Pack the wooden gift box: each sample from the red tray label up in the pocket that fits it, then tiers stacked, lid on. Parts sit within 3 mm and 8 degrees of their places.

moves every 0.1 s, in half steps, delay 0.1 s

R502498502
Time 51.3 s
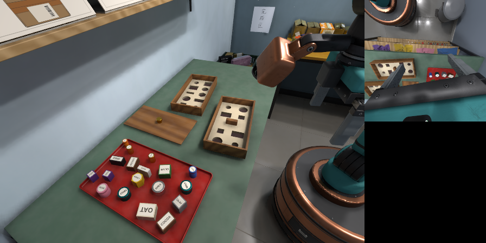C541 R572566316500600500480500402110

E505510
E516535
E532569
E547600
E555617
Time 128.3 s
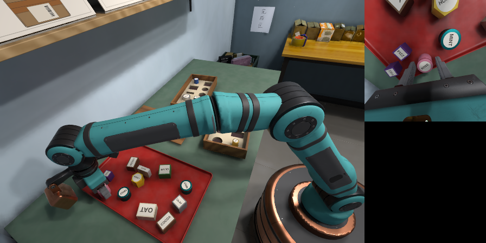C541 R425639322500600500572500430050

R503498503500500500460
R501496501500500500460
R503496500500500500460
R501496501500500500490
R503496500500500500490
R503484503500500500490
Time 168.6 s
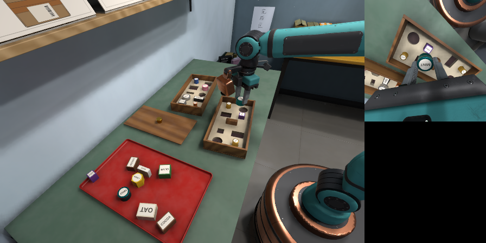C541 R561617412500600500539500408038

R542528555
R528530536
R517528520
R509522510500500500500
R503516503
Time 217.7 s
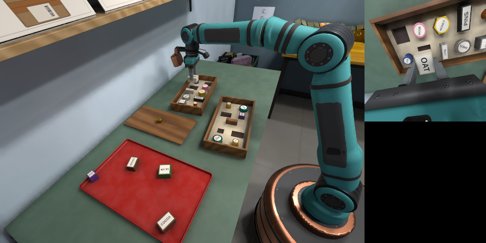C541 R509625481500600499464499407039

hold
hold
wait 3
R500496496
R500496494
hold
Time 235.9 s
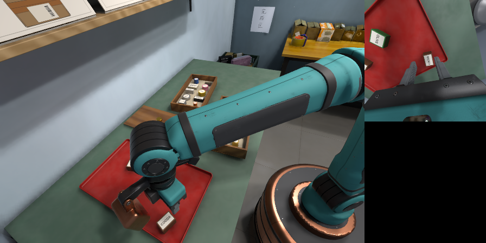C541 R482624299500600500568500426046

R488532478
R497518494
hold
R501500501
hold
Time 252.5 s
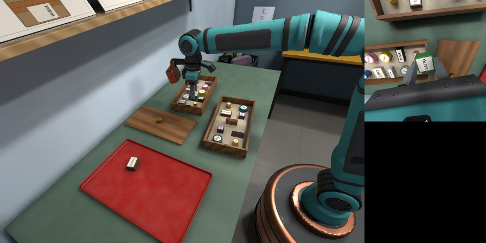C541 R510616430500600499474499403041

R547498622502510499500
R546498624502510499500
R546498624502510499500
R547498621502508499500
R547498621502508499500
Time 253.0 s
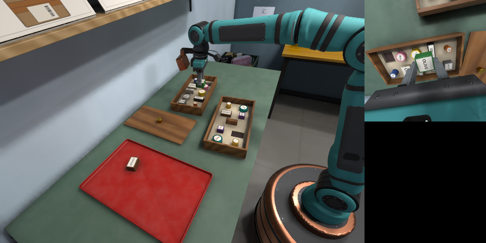C541 R520616457500600499467499406041

R547498621502508499500
R544504616
R540514605
R533522584
R525526563
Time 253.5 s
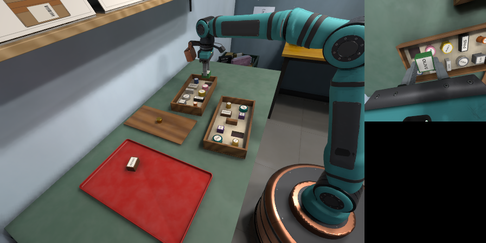C541 R529618482500600499464499407041

R516528541
R511526522
R506522509
R503516501
R502510499
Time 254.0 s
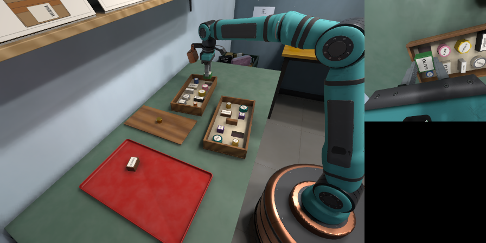C541 R531624488500600500464500407041

R501504497
hold
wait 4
R500496496
hold
hold
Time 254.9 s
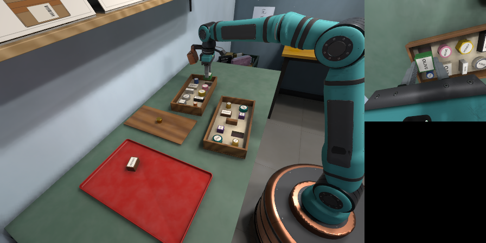C541 R531625488500600500464500407041

hold
R501516497
R503536497
R501548497
R501542497
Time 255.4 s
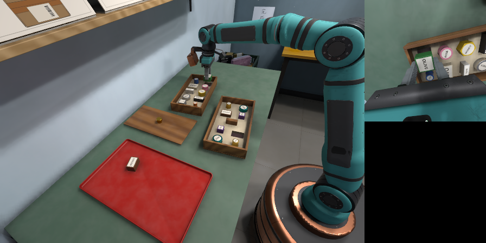C541 R531630488500600500464500407041

R501528497
R501518497
R502512499
R502508499
hold
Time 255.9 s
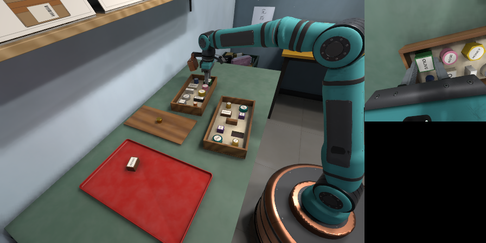C541 R531636488500600500464500407041

hold
R501496497
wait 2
R501502497
R501508497
R501510497
R501506497500502500510
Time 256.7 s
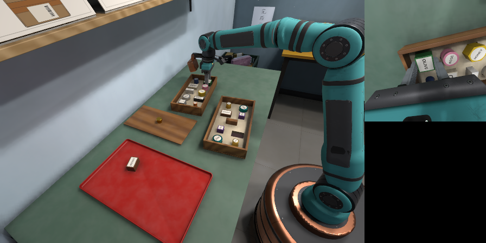C541 R531637488500600500464500407041

R501500497500502500506
hold
hold
R502496499
R502486499
R504472499
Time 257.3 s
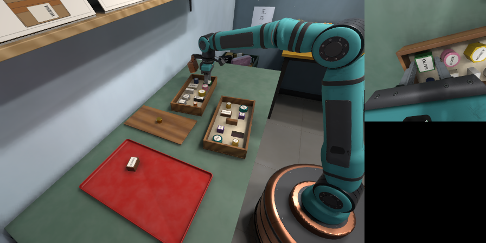C541 R531638488500600500463500407047

R503448497
R500430494
R489422478500502500500
R474426457500506500500
R455440427500514500500
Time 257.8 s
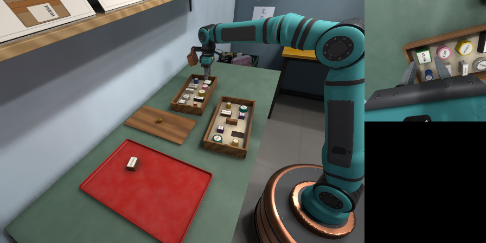C541 R529624485500600500462500408047

R443458405500522500500
R435476393500528500500
R434488388500532500500
R433496386500534500500
R433496386500534500500
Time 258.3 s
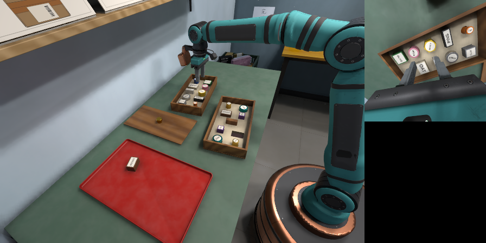C541 R515619462501600500443500418047

R432496387498536501500
R432498389498536501500
R433498386498538501500
R434498386500538500500
R433496387500540500500
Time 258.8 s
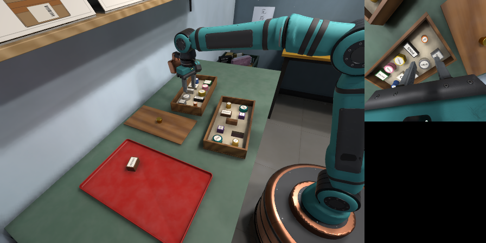C541 R500619438501600500422500437047

R431496388499540502500
R431496387499540502500
R431498387499540502500
R432498386500540500500
R433498388500540500500
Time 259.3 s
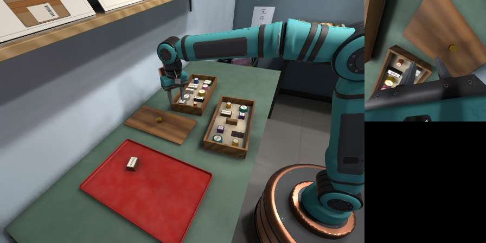C541 R485619413500600500407500464047

R432496386500538500500
R433496387499538502500
R433498388500536502500
R434498390500536502500
R432498388498534500500
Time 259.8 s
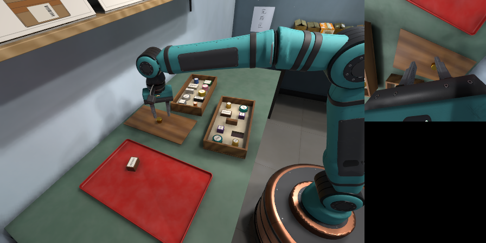C541 R469619388500600501400500492047

R432498387498534500500
R432496389498532500500
R432500388500528502500
R435506389500522502500
R436518393498516500500
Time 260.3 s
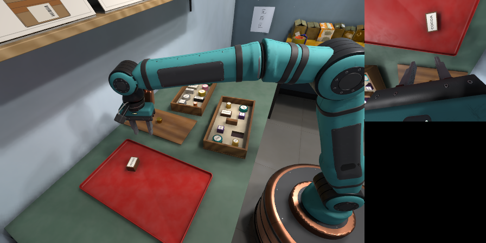C541 R454619363500600501401500516047

R445530410498508500500
R457540431
R475538456
R489532476
R496518491
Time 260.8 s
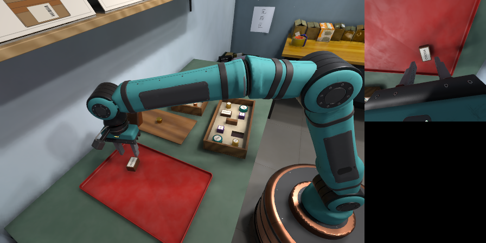C541 R445627349500600500402500519047

R500506498
hold
hold
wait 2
R503498504
R503498505
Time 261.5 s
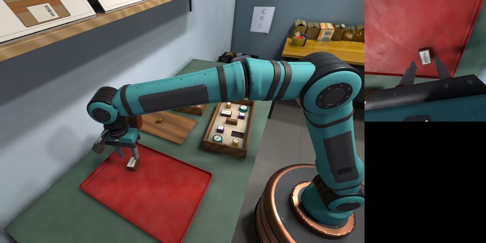C541 R445629348500600500402500519047

hold
hold
hold
R502516500
R502534500
R502550502
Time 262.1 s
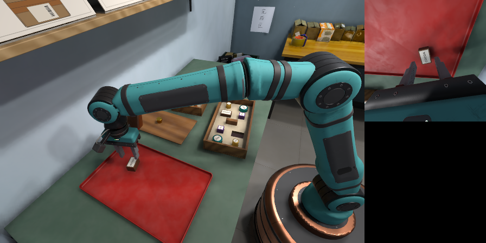C541 R445630349500600500402500519047

R502548502
R502536502
R502524500
hold
hold
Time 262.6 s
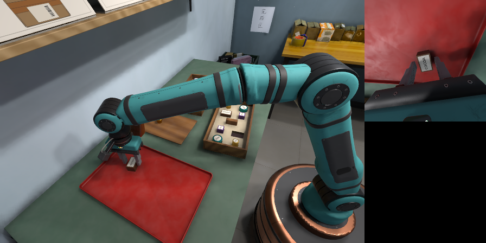C541 R445639349500600500402500519047

R502498502
R502498502500500500460
R502498502500500500460
R502498500500500500461
hold
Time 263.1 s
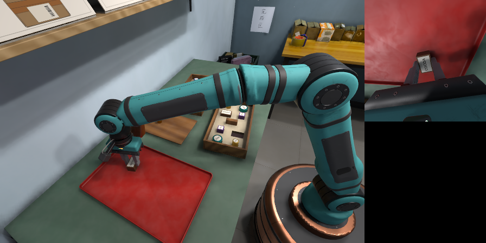C541 R445640349500600500402500519031

R502490500
R502478502
R502454502
R502428502
R513412504500496500500
R533408510500490500500
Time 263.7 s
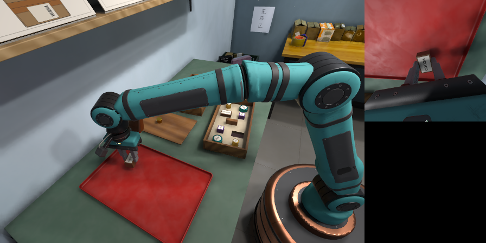C541 R445629349500600500402500519031

R563418519500480500500
R592434527500468500500
R611454531500460500500
R617472534500456500500
R615484534500454500500
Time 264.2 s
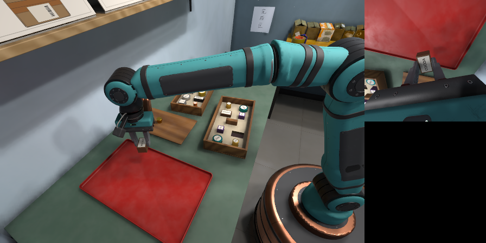C541 R464616354500600500400500495031

R611494533500454500500
R607496529500454500500
R604496529500454500500
R602496528501454498500
R600496528501454498500
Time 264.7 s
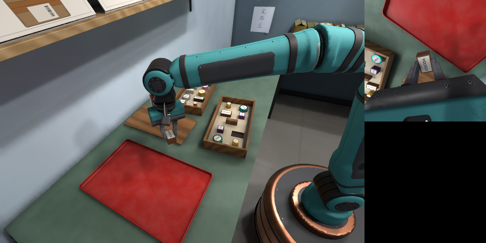C541 R487616361500600500408500460031

R601498528500454500500
R601498530500454500500
R604498529500454500500
R604496530501456498500
R608496530500456500500
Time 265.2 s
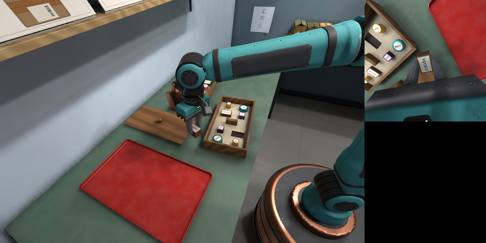C541 R510616368500600499428500431031

R611496532500454500500
R619498532500454500500
R623498533502454499500
R621502532502462499500
R612510530502470499500
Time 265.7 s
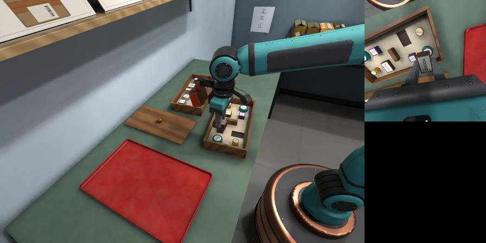C541 R535616375500600500456500410031

R593518525500482500500
R570526519
R547528513
R529528508
R514522503
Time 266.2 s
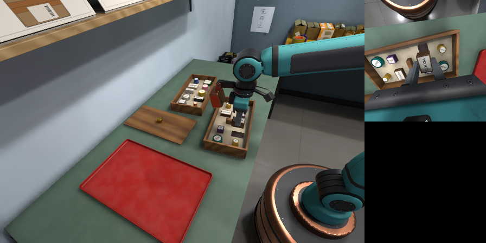C541 R550622379500600499463500407031

R507516501
R502510499
R502504499
hold
hold
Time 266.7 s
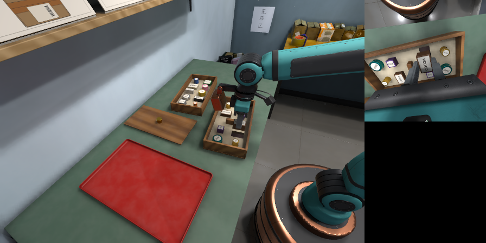C541 R551624379500600500463500407031

hold
hold
hold
R501498497
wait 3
R502520499
R502538499
R500550500
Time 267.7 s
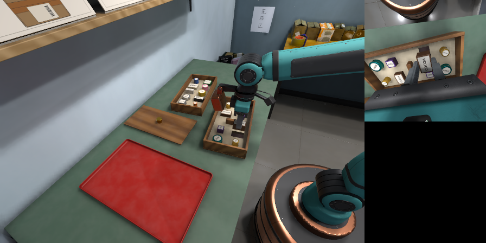C541 R551626379500600500463500407031

R500542500
R502530499
R502520499
R502512499
R502510499
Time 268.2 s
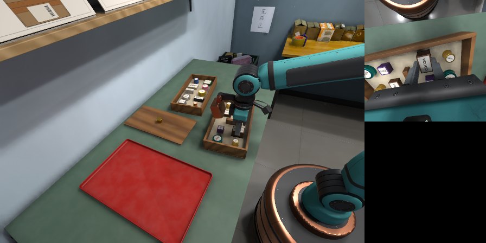C541 R551634379500600500463500407031

hold
hold
hold
R502504499
R502510499
R502510499
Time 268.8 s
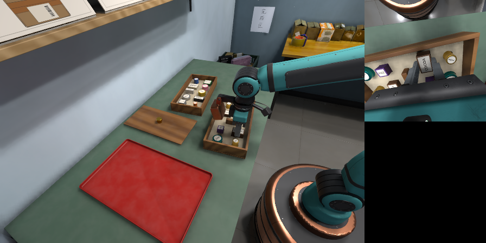C541 R551636379500600500463500407031

R500506500500500500510
R500500500500500500508
hold
R502498499
R502496499
